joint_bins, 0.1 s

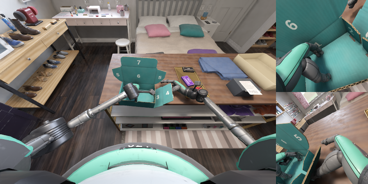R joints 9 41 -21 83 122 -40 -12, 488 -178 875, -1 94 -33, 100 0 -3, 96, tips 15 -12 123, 23 101 126, 6 107 125, -10 40 66, -22 39 60. L joints 30 22 -59 103 4 -78 59, 448 12 837, 0 0 -100, -100 4 0, 66, tips 16 -8 124, 23 -89 125, 6 -87 125, -10 -40 65, -21 -39 59. Torso joints 327. Base. Head 0 52. Camera 94 0 1374, 58 0 -81, 0 -100 0

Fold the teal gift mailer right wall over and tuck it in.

136 129 119 128 124 127 147 255 128 128 128 128 128 128 128 128 128 128 128 128 128 128 128 128 128 128 128 128 128 128 183 128 128 128 128 128 128 128 128 128 128 128 128 128 128 128 128 128 128 128 128 128
